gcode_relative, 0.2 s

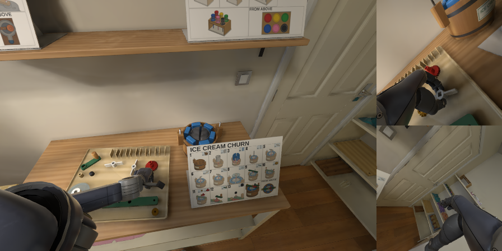R 357 -401 1280, 26 -33 -91, 89 -29 36, 96, tips 15 -12 123, 21 106 124, 4 106 125, -13 107 122, -28 104 102. L 381 298 880, 0 0 -100, -96 -29 0, 17, tips 15 -30 125, 23 -63 125, 7 -62 125, -10 -41 58, -21 -40 53. Base. Camera 111 22 1598, 69 20 -69, 28 -96 0

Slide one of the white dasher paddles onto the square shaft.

T2 G91 G1 X0.2 Y-0.2 Z8.0 A0.0 B0.0 C0.0 S2.3
T2 M100 (ring) 0.2 -0.8 -2.4
T2 M100 (little) -0.5 -1.0 -1.7
